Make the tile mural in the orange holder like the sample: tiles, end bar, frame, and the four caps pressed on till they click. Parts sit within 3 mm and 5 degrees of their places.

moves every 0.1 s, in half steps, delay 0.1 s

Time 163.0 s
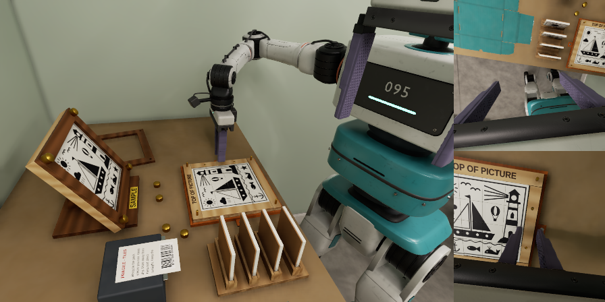C533 R500622433501600500479500598031e529547502 L552542327500600500451500587128e614489287

R453480520499494504500
R429482528498494507500
R413490532496496507500
R406496530498496507500
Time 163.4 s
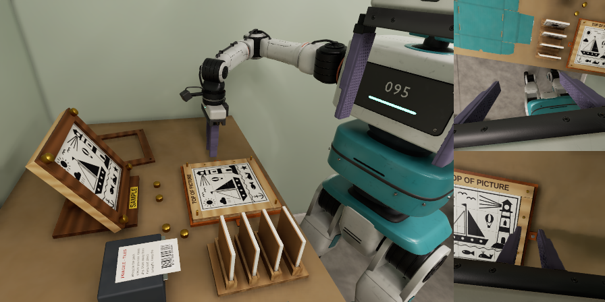C533 R490619437498600499475501597035e530546503 L552542327500600500451500587128e614489287

R405500524498494509500
R403500516498494509500
R402500510498494509500
R402500504498494509500
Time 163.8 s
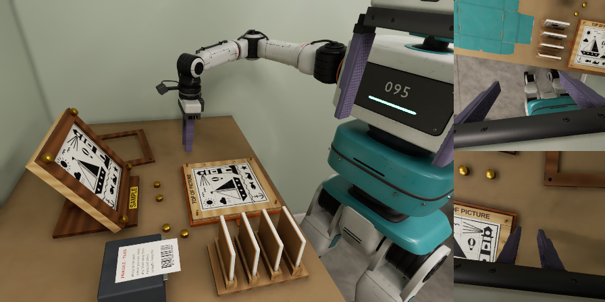C533 R469619443493600496472502596035e526547500 L552542327500600500451500587128e614489287

R403500500498496509500
R401500492498496509500e455504452
R401500484500494508500e452502442
R401500478501494510500e450502434
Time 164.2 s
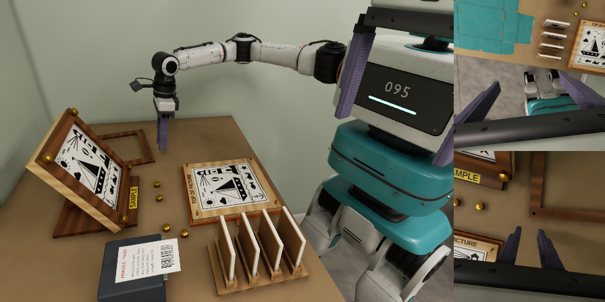C533 R448619443488599494468502595035e517548491 L552542327500600500451500587128e614489287

R404502471499496511500
R407504466498496509500
R410510463498494509500
R425518465499494511500
